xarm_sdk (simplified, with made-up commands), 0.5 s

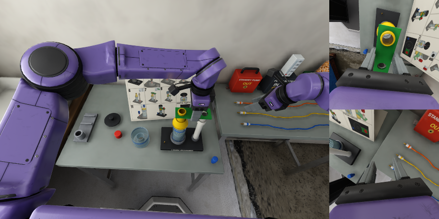R 526 -345 204, 35 31 -88, 68 -73 2, 48. L 450 -92 240, 0 0 -100, 100 1 0, 47. Base. Head 3 53. Camera 124 4 689, 59 3 -80, 5 -100 0
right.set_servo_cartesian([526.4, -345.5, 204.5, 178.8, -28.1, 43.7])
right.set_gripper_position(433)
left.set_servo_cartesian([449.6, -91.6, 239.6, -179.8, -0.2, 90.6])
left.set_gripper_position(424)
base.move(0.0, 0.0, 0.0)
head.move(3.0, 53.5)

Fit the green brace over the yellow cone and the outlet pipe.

right.set_servo_cartesian([526.3, -345.3, 204.5, 178.8, -28.1, 43.8])
left.set_servo_cartesian([449.2, -91.2, 225.5, -179.8, -0.2, 90.6])
left.set_gripper_position(347)
base.move(0.1, 0.0, 0.0)
